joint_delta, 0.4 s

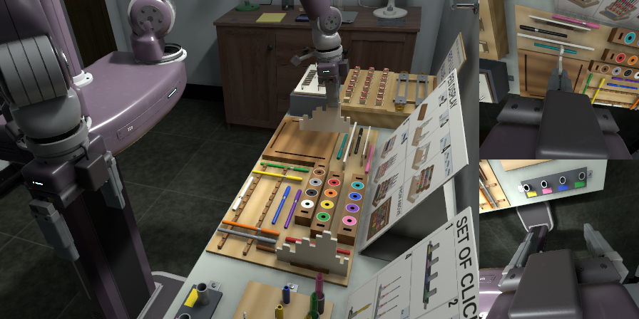R joints 39 0 19 133 0 29 -39, 251 -341 1095, 0 0 -100, 0 -100 0, 94. L joints 26 39 23 89 11 21 -37, 471 368 961, 15 -1 -99, -2 -100 0, 5. Torso joints 816. Base. Camera 612 -634 1459, -33 76 -56, 93 35 -8

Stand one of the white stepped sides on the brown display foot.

R499500500500499500502500 L612542496444516527377495 B500500500
